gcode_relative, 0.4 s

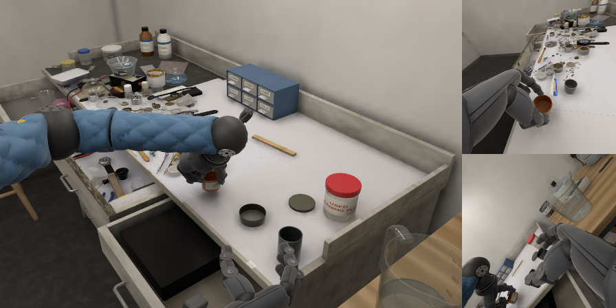R 501 118 116, 54 84 0, 84 -53 -13, 72, tips 17 2 124, 28 91 125, 6 90 124, -17 91 121. L 615 420 48, 39 16 -91, 48 -88 5, 24, tips 16 -17 123, 26 -71 125, 6 -44 69, -13 -40 61. Camera 207 -216 567, 51 68 -52, 80 -60 -1

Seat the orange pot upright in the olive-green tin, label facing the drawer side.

T1 G91 G1 X0.0 Y0.0 Z0.0 A0.0 B0.0 C0.0 S72.2
T2 G91 G1 X3.4 Y-15.4 Z7.6 A-0.1 B-0.4 C-15.3 S9.6
T2 M100 (middle) 0.0 -0.1 -2.9
T2 M100 (ring) -0.1 -1.0 -2.9
